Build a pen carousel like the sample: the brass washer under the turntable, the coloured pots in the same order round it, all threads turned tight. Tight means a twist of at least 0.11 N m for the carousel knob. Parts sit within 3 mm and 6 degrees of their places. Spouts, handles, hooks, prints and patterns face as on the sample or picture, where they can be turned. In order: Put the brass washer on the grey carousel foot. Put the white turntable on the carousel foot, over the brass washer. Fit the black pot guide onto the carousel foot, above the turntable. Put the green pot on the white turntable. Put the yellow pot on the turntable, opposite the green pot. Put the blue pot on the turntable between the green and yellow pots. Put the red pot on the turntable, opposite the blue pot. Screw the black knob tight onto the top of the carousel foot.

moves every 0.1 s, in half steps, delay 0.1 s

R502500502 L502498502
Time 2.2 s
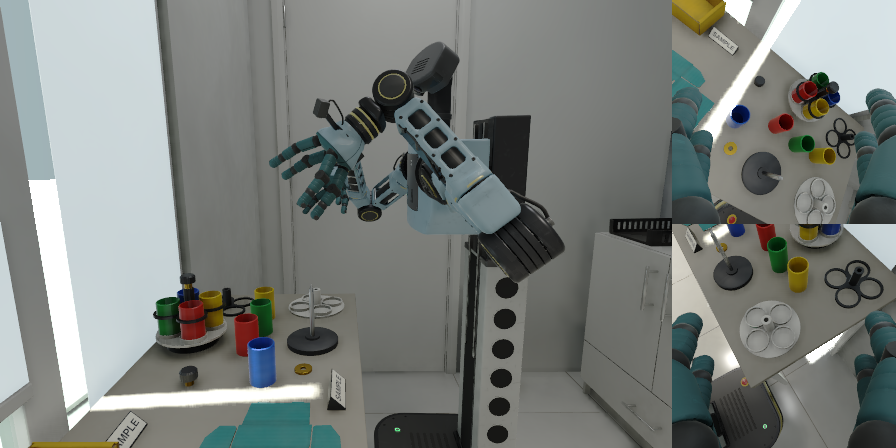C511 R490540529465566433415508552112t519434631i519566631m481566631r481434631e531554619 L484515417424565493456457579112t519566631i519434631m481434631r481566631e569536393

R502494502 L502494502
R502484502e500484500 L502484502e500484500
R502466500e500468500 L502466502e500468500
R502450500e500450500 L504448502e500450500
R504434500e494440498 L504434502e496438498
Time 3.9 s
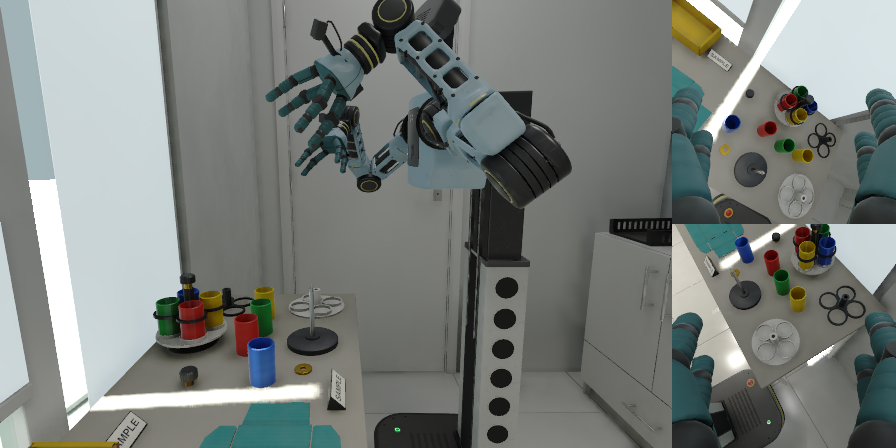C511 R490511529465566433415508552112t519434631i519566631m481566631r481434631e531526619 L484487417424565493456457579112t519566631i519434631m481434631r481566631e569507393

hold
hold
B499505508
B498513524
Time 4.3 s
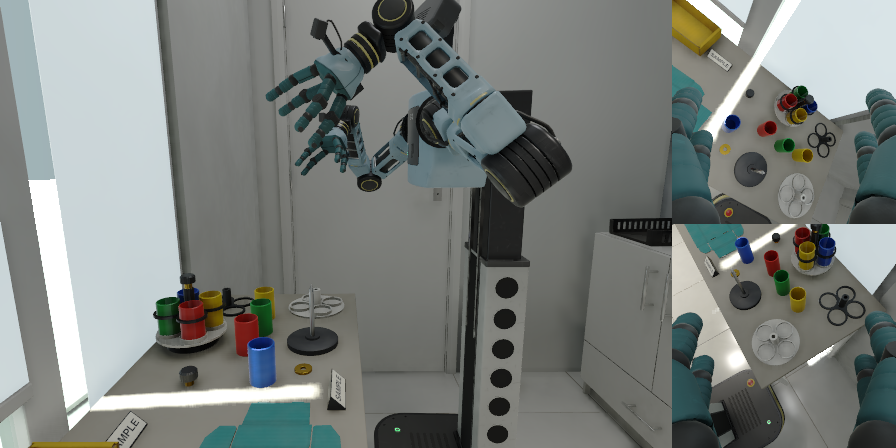C511 R490511529465566433415508552112t519434631i519566631m481566631r481434631e531525619 L484487416424565493456457579112t519566631i519434631m481434631r481566631e569507393

R504498496 B496523542
B494530556
B492535564
B492536567
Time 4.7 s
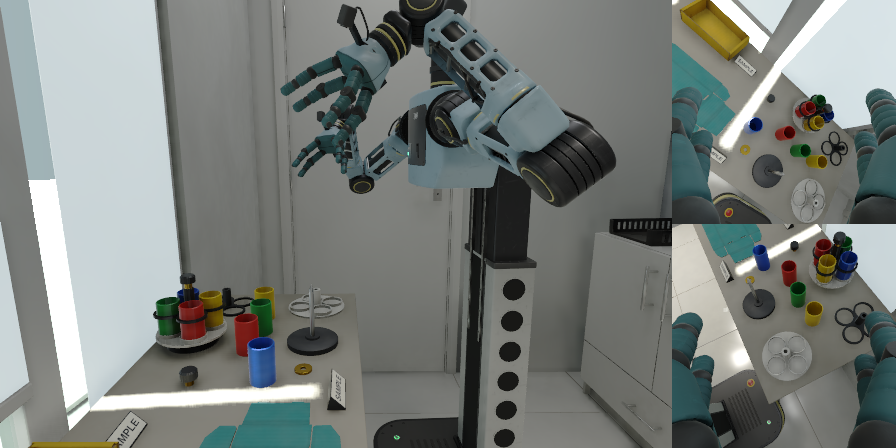C511 R490511512472565430410508543112t519434631i519566631m481566631r481434631e522525604 L496486399425565484448457574112t519566631i519434631m481434631r481566631e584507384

B493534562
B494528552
B496520537
B498510520
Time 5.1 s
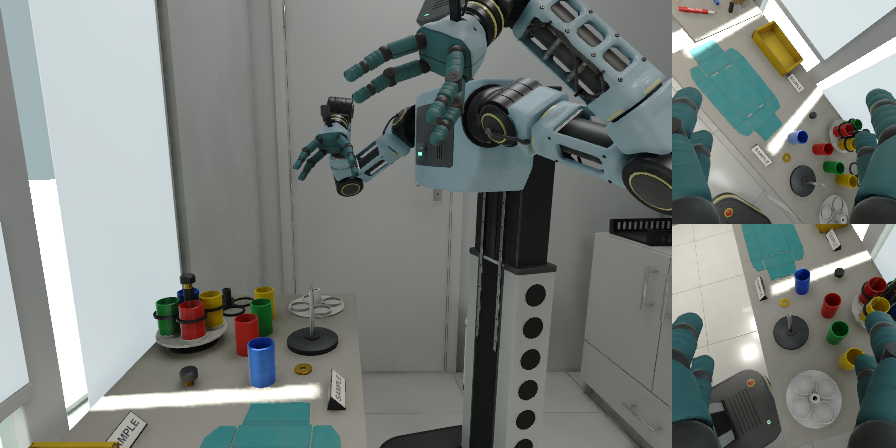C511 R496511479485566426404507526112t519434631i519566631m481566631r481434631e509525578 L522487370429565472435457563112t519566631i519434631m481434631r481566631e610507373

hold
hold
hold
hold
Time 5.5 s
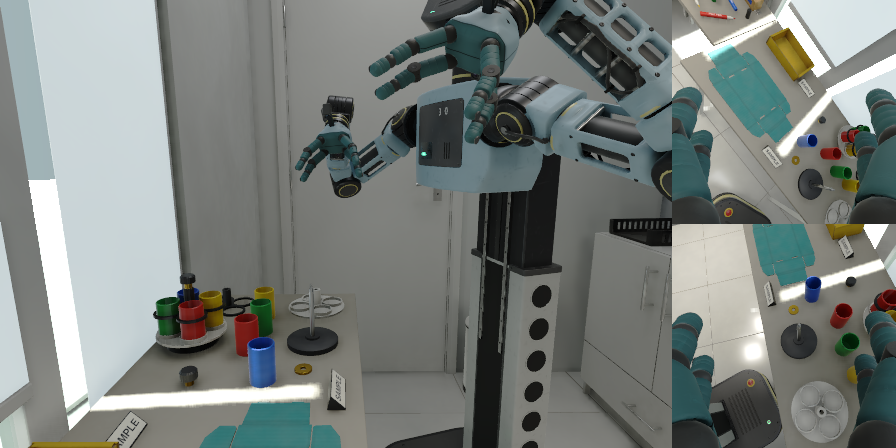C511 R497511475488566426403508523112t519434631i519566631m481566631r481434631e508525574 L527486367430565469433457561112t519566631i519434631m481434631r481566631e615507371

hold
hold
hold
hold
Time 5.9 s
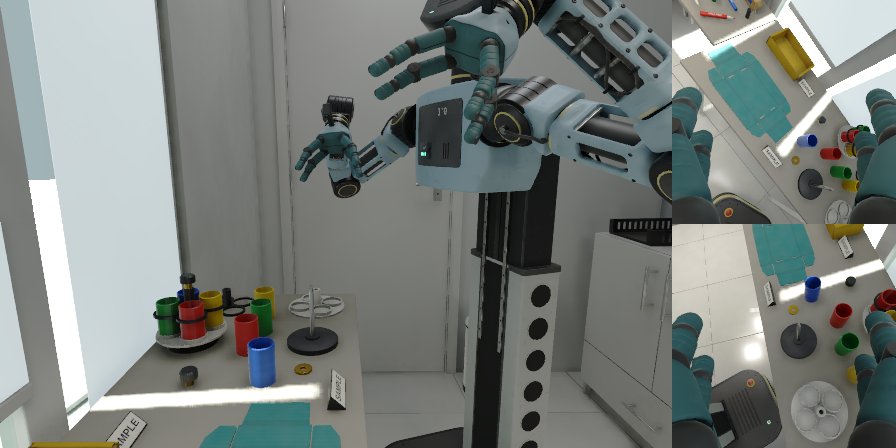C511 R497511475488566426403507523112t519434631i519566631m481566631r481434631e508525573 L527487366430565469433457561112t519566631i519434631m481434631r481566631e615507371

hold
hold
hold
hold
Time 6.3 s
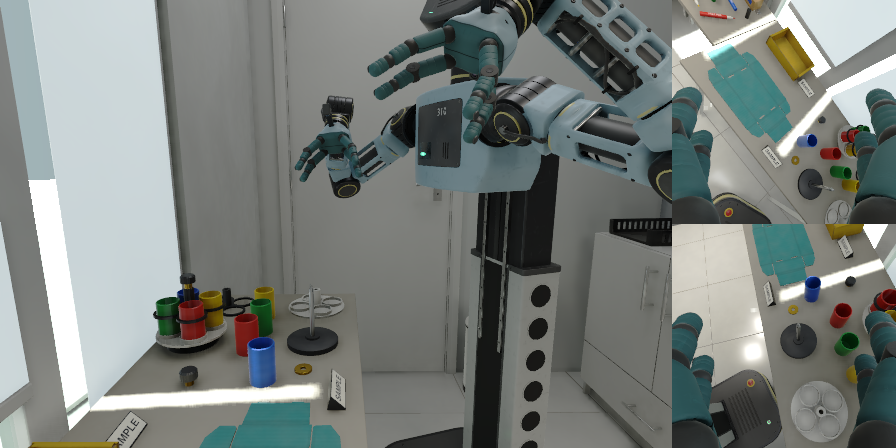C511 R497511475488566426403508523112t519434631i519566631m481566631r481434631e508525573 L527486366430565469433457561112t519566631i519434631m481434631r481566631e615507371

hold
hold
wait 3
R481500522500506500500 Lt500498500i500503500m500503500r500497500
R459500543500512500500 Lt500488500i500512500m500512500r500488500
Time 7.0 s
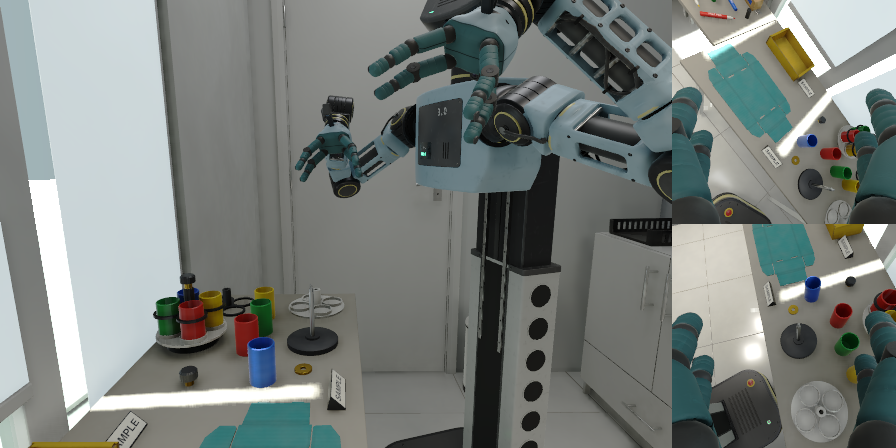C511 R497511475488566426403508523112t519434631i519566631m481566631r481434631e508525573 L527486366430565469433457561112t519566631i519434631m481434631r481566631e615507371

R432498568500520500500 Lt500488500i500512500m500512500r500488500
R416498584500524500500 Lt500489500i500511500m500511500r500489500
R406498592500528500500 Lt500489500i500511500m500511500r500489500
R402500593500530500500 Lt500489497i500511498m500511498r500489498
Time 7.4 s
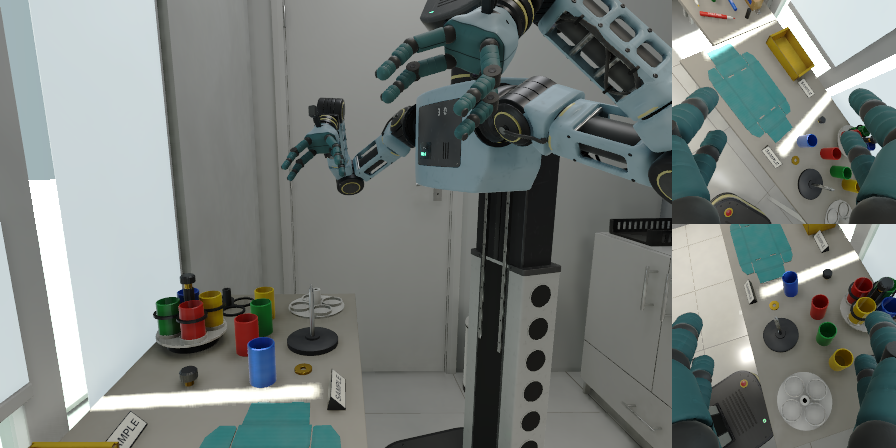C511 R486511485480566427406508533112t519434631i519566631m481566631r481434631e512524581 L527486366430565469433457561090t519553631i519447631m481447631r481553631e615507371

R404500594500528502500 Lt500489492i500511494m500511494r500489494
R406500590500524502500 Lt500486485i500512487m500512487r500488487
R422500576502522502500 Lt500485484i500516483m500516483r500484483
R438500558502520500500 Lt500487487i500514485m500514485r500486485
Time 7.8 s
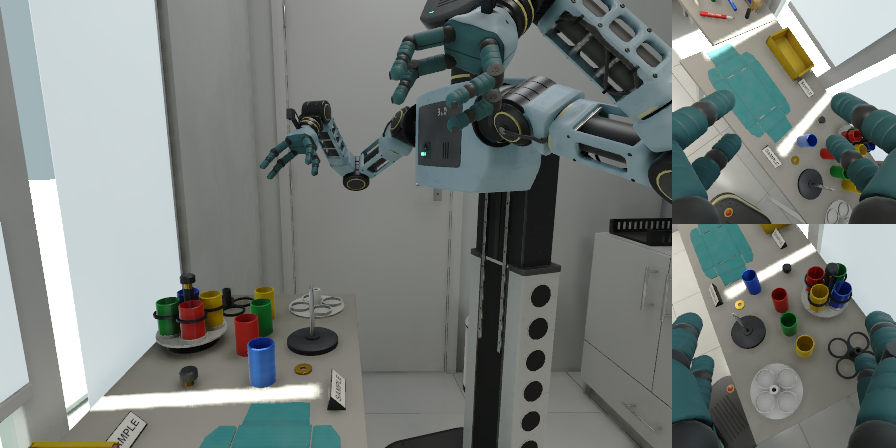C511 R470511499470565430411508546112t519434631i519566631m481566631r481434631e518521589 L527486366430565469433457561059t519536621i519461624m481461624r481539624e615507371

R463500537502516500500 Lt500497498i500505497m500505497r500495497
Lt500492496i500513495m500513495r500487495
R496498508500504502500 Lt500498499i500503499m500503499r500497499
Lt500491494i500514492m500514492r500486492
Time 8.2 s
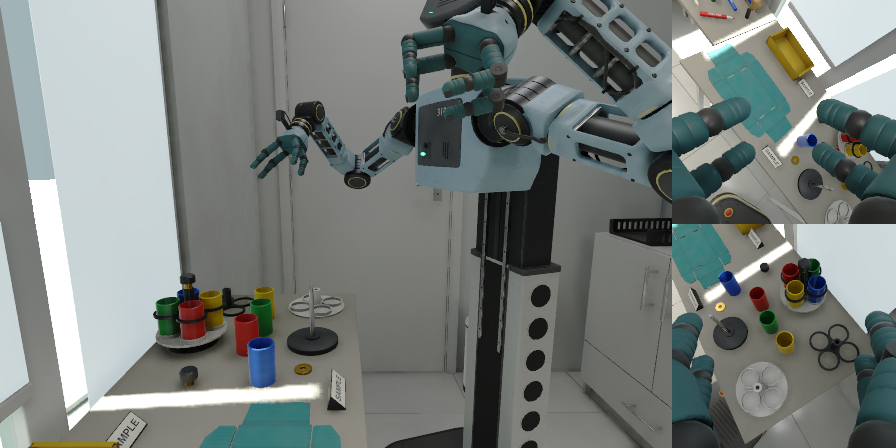C511 R463511505465566434415508553112t519434631i519566631m481566631r481434631e519520591 L527486366430565469433457561035t519526613i519474615m481474615r481526615e615507371

Lt500502499i500498497m500498497r500502497
Lt500497497i500505496m500505496r500495496
Lt500504501i500494500m500494500r500506500
Lt500503501
R504500502 L504498502
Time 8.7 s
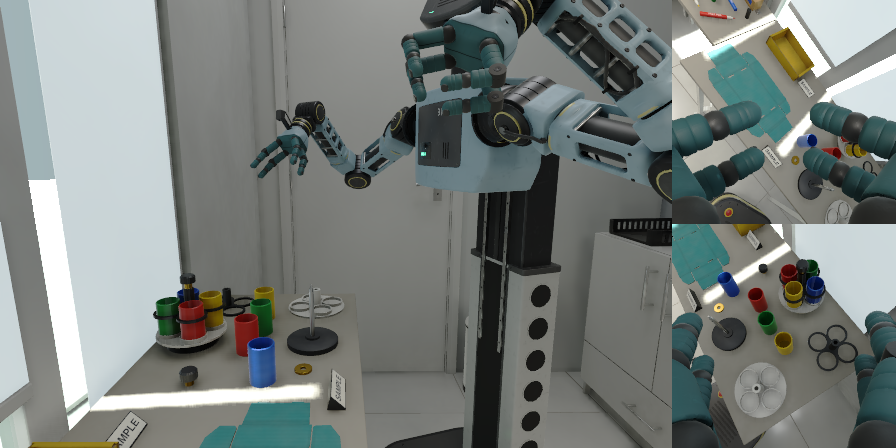C511 R463511505464566434415507553112t519434631i519566631m481566631r481434631e520520592 L527486366430565469433457561028t519523609i519479610m481479610r481521610e615507371

hold
hold
hold
hold
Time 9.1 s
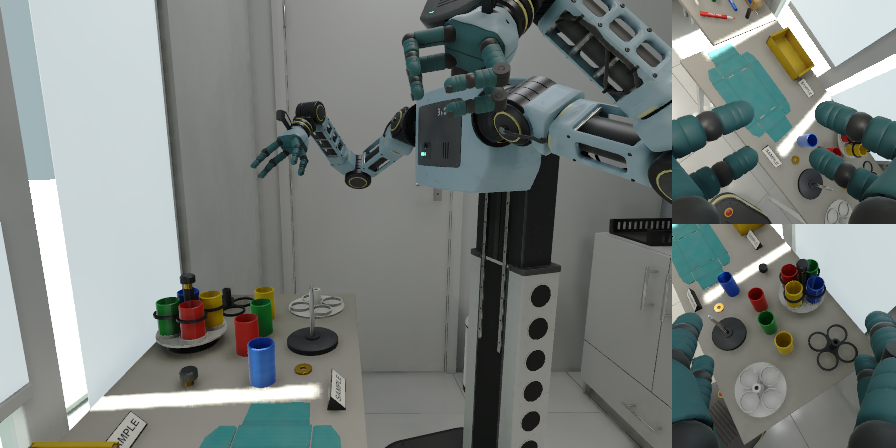C511 R463511505464566434415507553112t519434631i519566631m481566631r481434631e520520592 L527486367430565469433457561036t519526611i519474610m481474610r481526610e615507371

L502500502
L496504504500502500500
L486510508498508498500e494504498
L470520511498514498500e486506496
L456530517496522496500e480510493
L441542524494528496500e474514493
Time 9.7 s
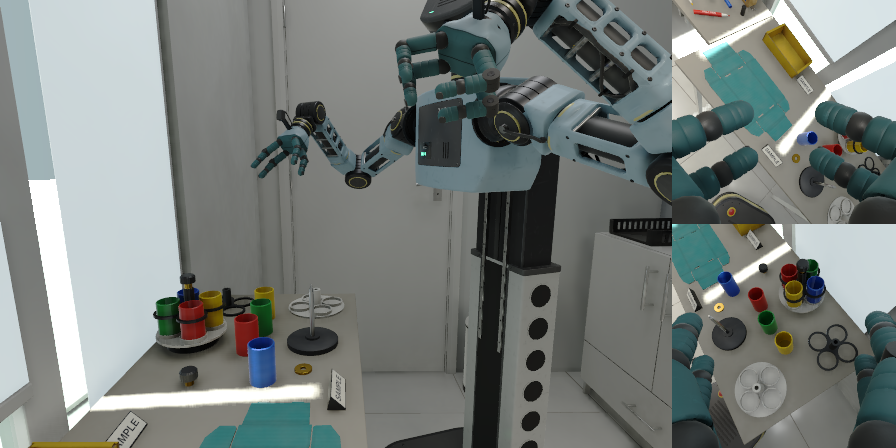C511 R463511506464566434415507553112t519434631i519566631m481566631r481434631e520520592 L524488368430565472436458564036t519526611i519474610m481474610r481526610e614508371

L429552534490536496500e470516495
L421564546488542496500e466518495
L414574558486546496500e462520495
L410584572484552496500e458520493
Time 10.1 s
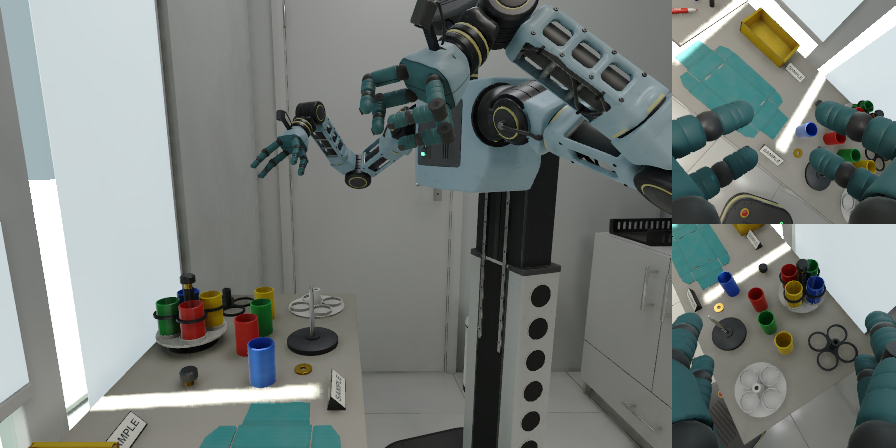C511 R463511505464566434415507553112t519434631i519566631m481566631r481434631e520520592 L512497373427566482448464577036t519526611i519474610m481474610r481526610e610510370

L412590584482556498500e454520495
L415596596480558497500e454518495
L425602604480560497500e454518497
L437604610478562499500e456516499
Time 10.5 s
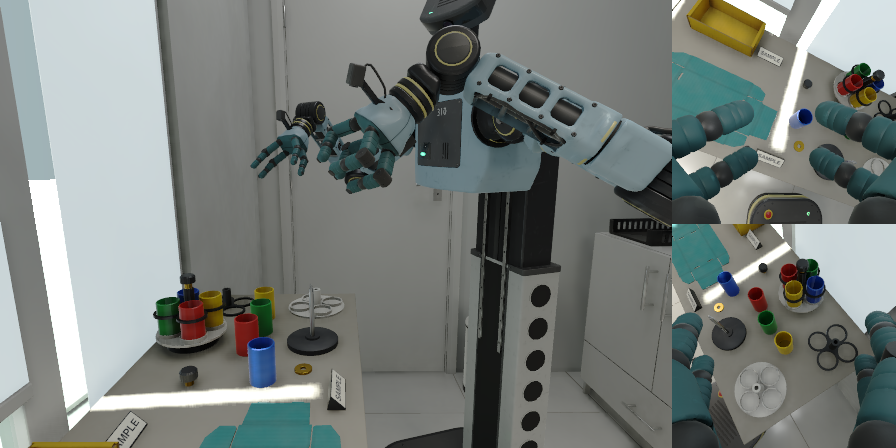C511 R463511505464566434416507553112t519434631i519566631m481566631r481434631e520520592 L497512386426568498473474592036t519526611i519474610m481474610r481526610e603512368

L451606613478562499500e458516499
L465604613478560501500e462512499
L477600609478558501500e464508499
L489592602480554503500e470506499
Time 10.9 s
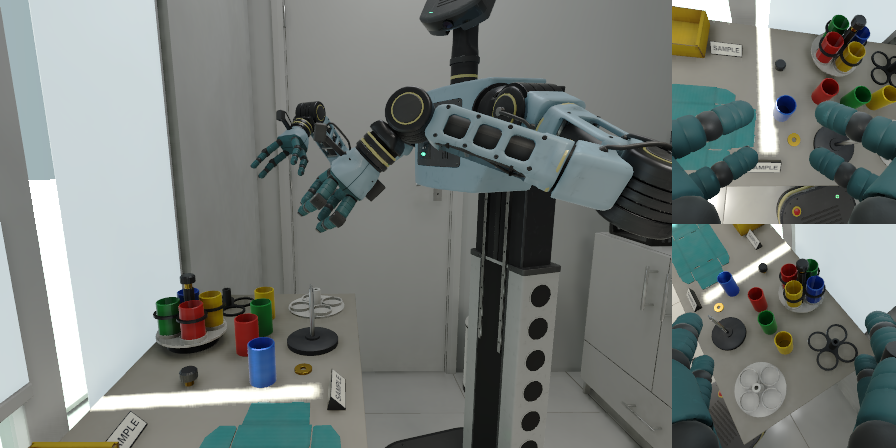C511 R463511506464566434416507553112t519434631i519566631m481566631r481434631e520520592 L489529404429569513504486599036t519526611i519474610m481474610r481526610e596514368

L500584590482548504500e474502499
L506574576486542504500e478500499
L510560562488534502500e482498498
L511546546490526502500e486498498
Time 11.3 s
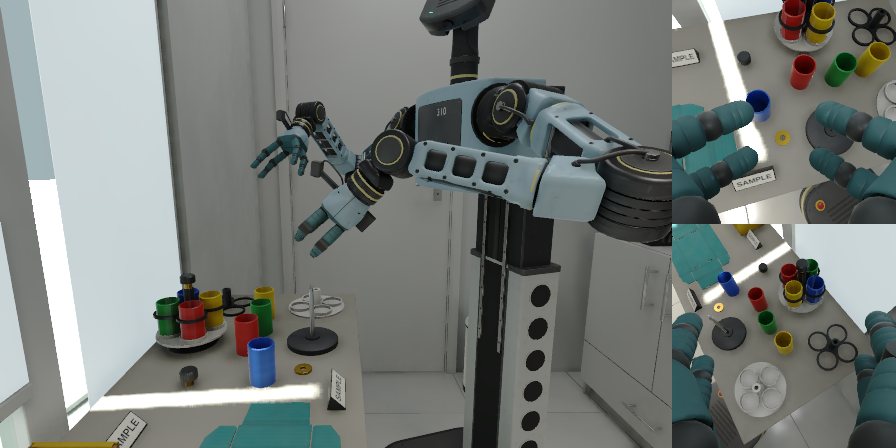C511 R463511506464566434415507553112t519434631i519566631m481566631r481434631e520520592 L488543418433570524530497595036t519526611i519474610m481474610r481526610e591515368

L509530530494518500500
L508516516
hold
L504502504500502500500
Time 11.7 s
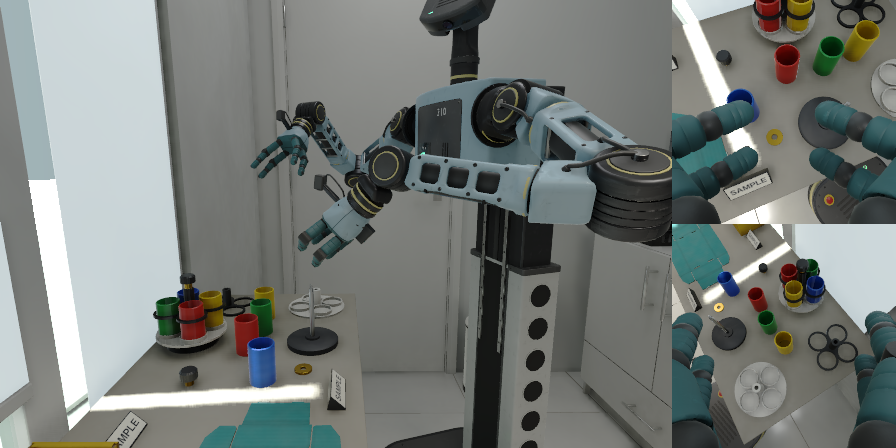C511 R463511506464566434415507553112t519434631i519566631m481566631r481434631e520520592 L489548423435571527539500592036t519526611i519474610m481474610r481526610e589515368

L502500502
hold
hold
L494524500
L488552498
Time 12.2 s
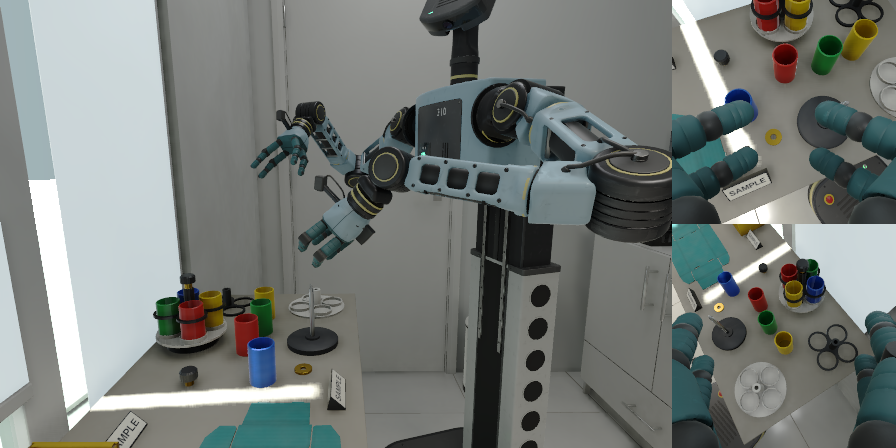C511 R463511506464566434415507553112t519434631i519566631m481566631r481434631e520520592 L489548423435571528539500592036t519526611i519474610m481474610r481526610e589515368

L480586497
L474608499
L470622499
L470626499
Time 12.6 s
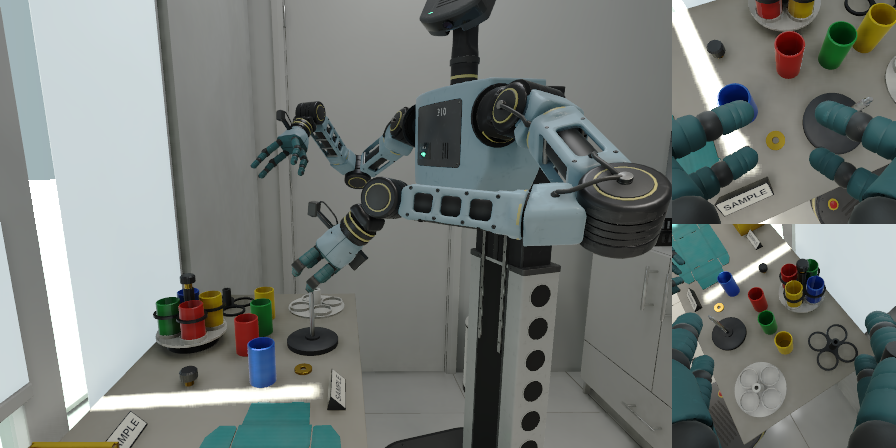C511 R463511506464566434415507553112t519434631i519566631m481566631r481434631e520520592 L485561423435571528539499592036t519526611i519474610m481474610r481526610e588520370

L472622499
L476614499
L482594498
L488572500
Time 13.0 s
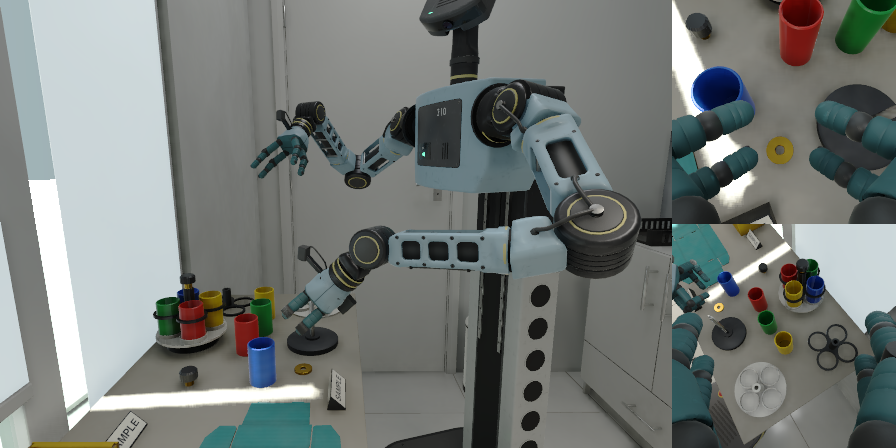C511 R463511506464566434415507553112t519434631i519566631m481566631r481434631e520520592 L480581423435571528540500592036t519526611i519474610m481474610r481526610e586529377

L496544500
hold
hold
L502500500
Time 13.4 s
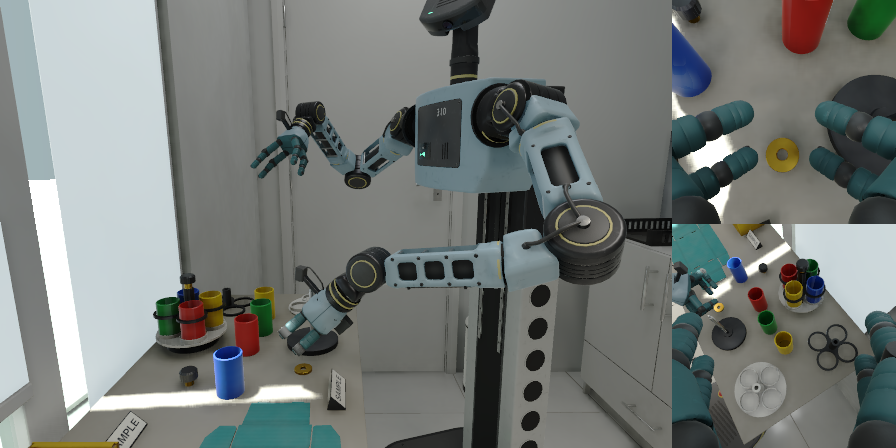C511 R463511506464566434415507553112t519434631i519566631m481566631r481434631e520520592 L479588423435571528539500592036t519526611i519474610m481474610r481526610e584533380

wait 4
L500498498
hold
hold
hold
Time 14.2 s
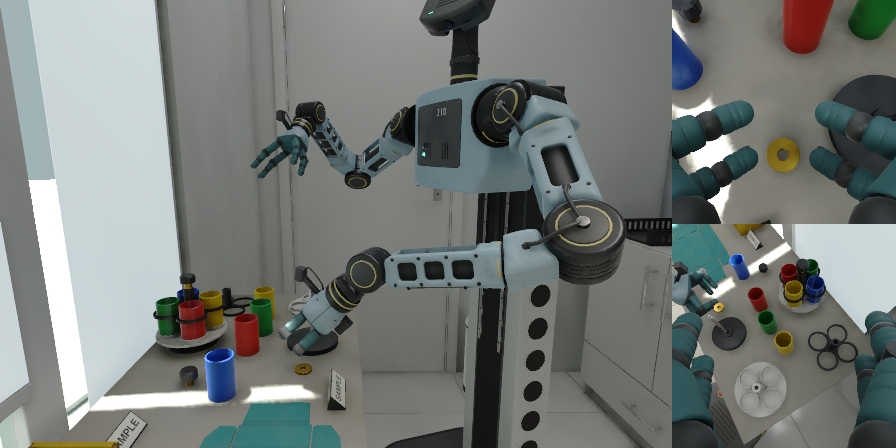C511 R463511506464566434415507553112t519434631i519566631m481566631r481434631e520520592 L479588422435571528539500592036t519526611i519474610m481474610r481526610e584533380

L502516500
L502536500
L502550500
L502552500
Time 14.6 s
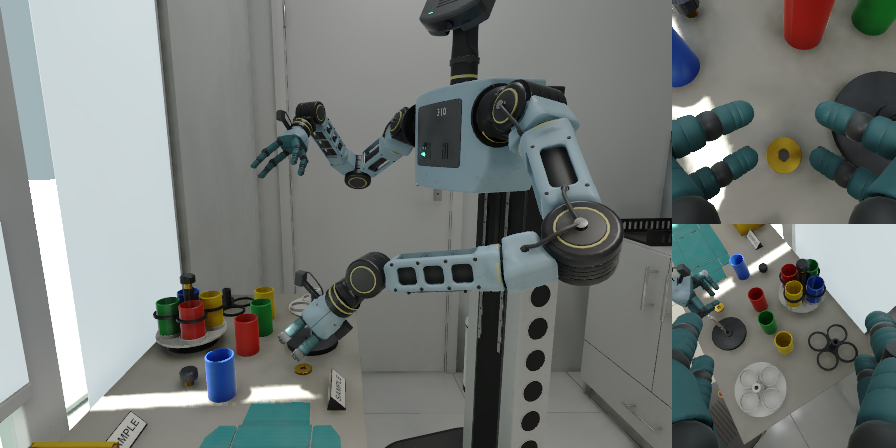C511 R463511506464566434415507553112t519434631i519566631m481566631r481434631e520520592 L479592422435571528539500592036t519526611i519474610m481474610r481526610e584533380

L502544500500500502500
L502532500
L504520500
hold
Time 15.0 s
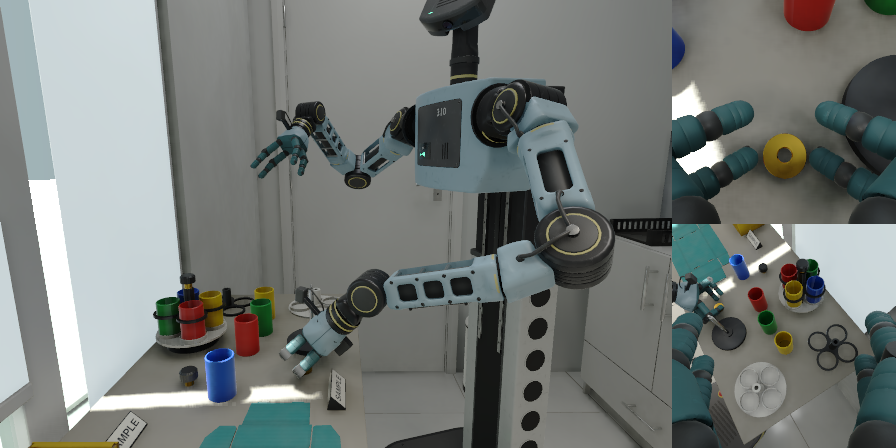C511 R463511506464566434415507553112t519434631i519566631m481566631r481434631e520520592 L479599422435570528539500592036t519526611i519474610m481474610r481526610e583535382

hold
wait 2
L500500500t500490499i500510499m500510499r500490499
hold
L500502500i500509499m500509499r500491499
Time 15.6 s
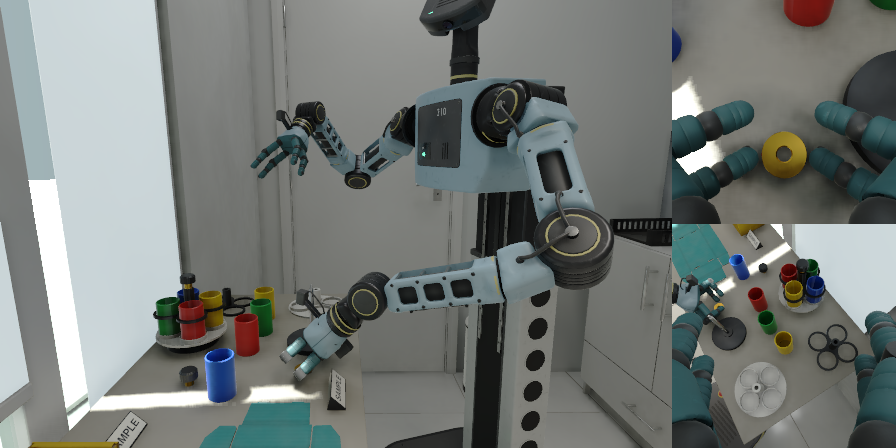C511 R463511506464566434415507553112t519434631i519566631m481566631r481434631e520520592 L479600422435570528539500592033t519525611i519475610m481475610r481525610e583536383

L502502500t500495499i500506499m500500499r500500499
Lt500498498i500502498m500503498r500497498
L502502500t500497497i500503497m500506496r500494496
L502500500t500496497i500505496m500509496r500492496
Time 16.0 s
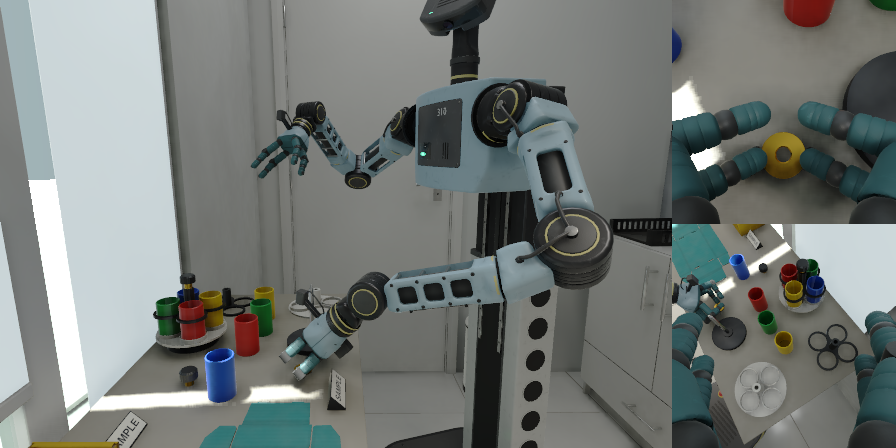C511 R463511506464566434415507553112t519434631i519566631m481566631r481434631e520520592 L479600422435570528539500592014t519515609i519485609m481481609r481519609e583536383

L502498500i500505497r500491496
Lm500509495
L502496500
L502492500
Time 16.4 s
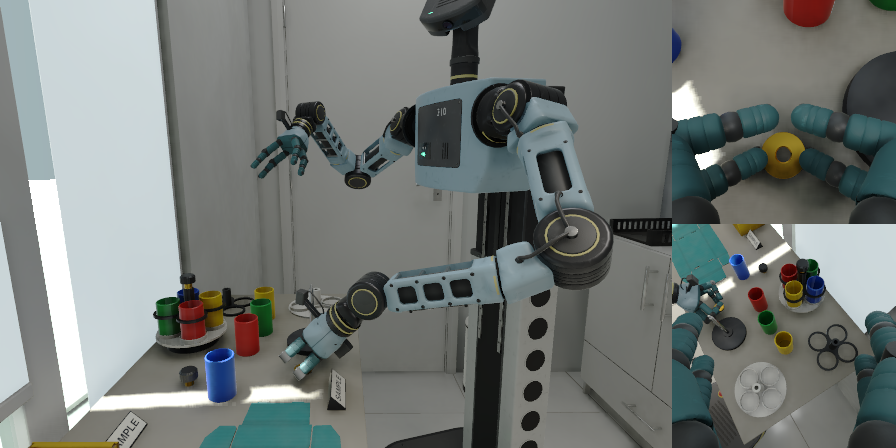C511 R463511506464566434415507553112t519434631i519566631m481566631r481434631e520520592 L479599422435571528539500592006t519512606i519489605m481481610r481519609e583536383

L502486500
L502464502
L502438506m500509495
L504410518500504500500
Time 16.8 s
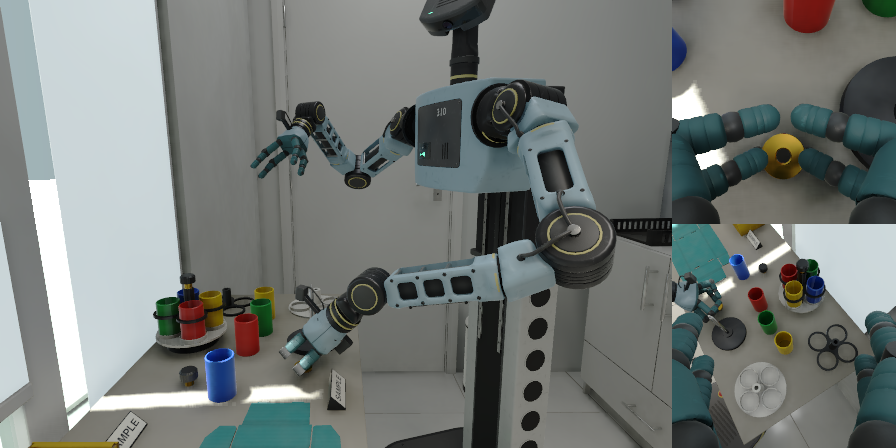C511 R463511506464566434415507553112t519434631i519566631m481566631r481434631e520520592 L479596422435570528539500592006t519512606i519490605m481481610r481518610e583535382

L505392530500508500500
L507384550502514500500
L510384564502518500500
L512388576502522500500
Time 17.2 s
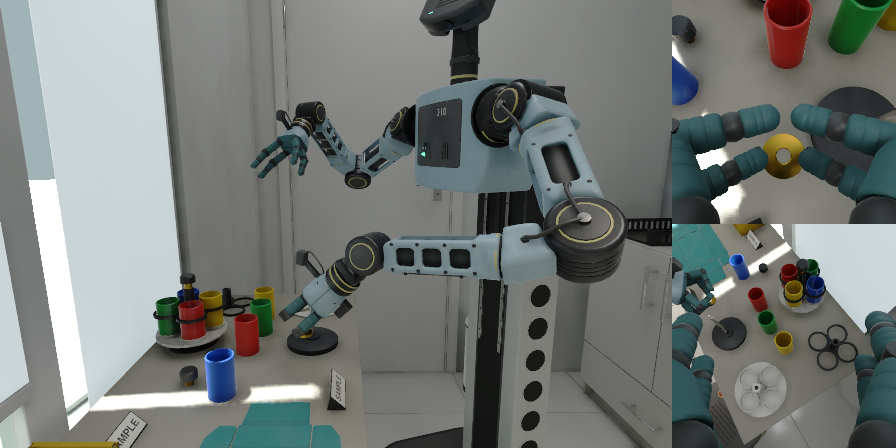C511 R463511506464566434415507553112t519434631i519566631m481566631r481434631e520520592 L479580428436570531543500590006t519512606i519490605m481481610r481518610e584532379

L512394580500524500500
L512402582500524500500
L512414582500524500500
L510448572502520500500
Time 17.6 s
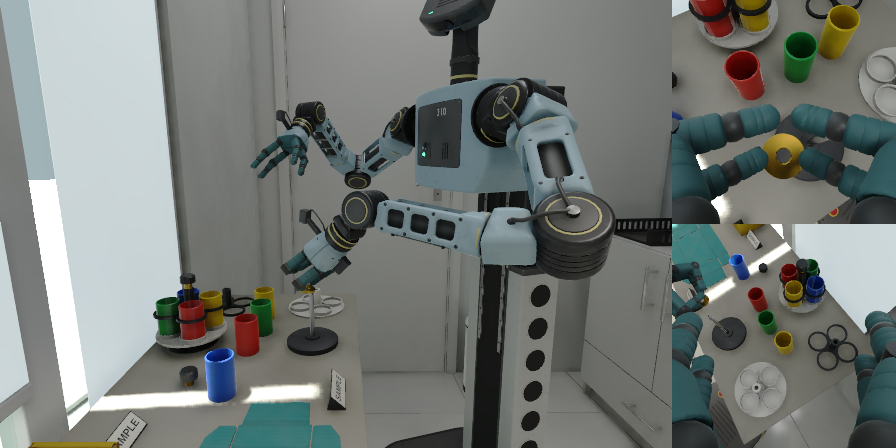C511 R463511506464566434415507553112t519434631i519566631m481566631r481434631e520520592 L481563441440571538554500584006t519512606i519490605m481481610r481518610e579530378

L509486556502516500500
L507520536
L506534518500506500500
L504528506
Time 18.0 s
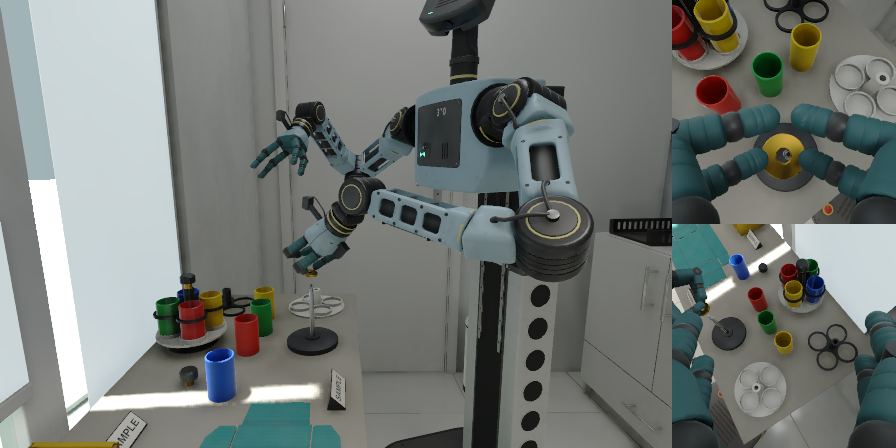C511 R463511506464566434415507553112t519434631i519566631m481566631r481434631e520520592 L482561450444570544561499579006t519512606i519490605m481481610r481518610e574531380

L504516502
hold
L502502500
hold
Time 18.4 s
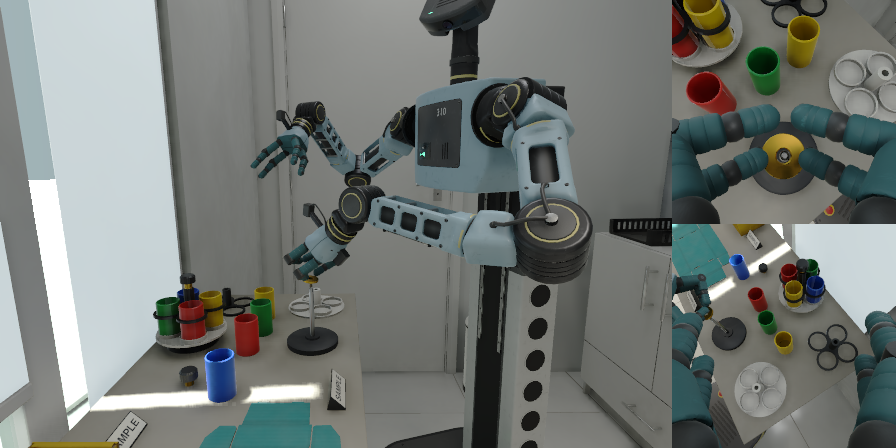C511 R463511506464566434415507553112t519434631i519566631m481566631r481434631e520520592 L482563450444570544562500579006t519512606i519490605m481481610r481518610e574532381

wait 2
L504506500
L504516500
L504524500
L504526500
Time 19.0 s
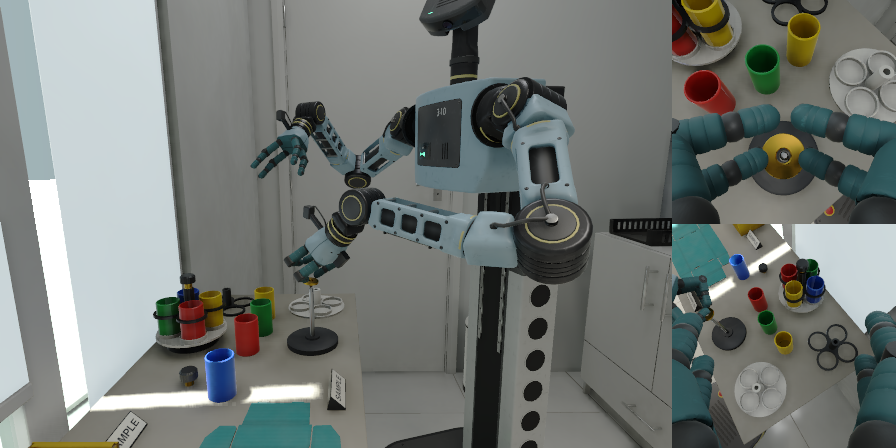C511 R463511506464566434415507553112t519434631i519566631m481566631r481434631e520520592 L482565450444571544562499579006t519512606i519490605m481481610r481518610e574533381

L504532500
L502538500
L502554500
L502568500
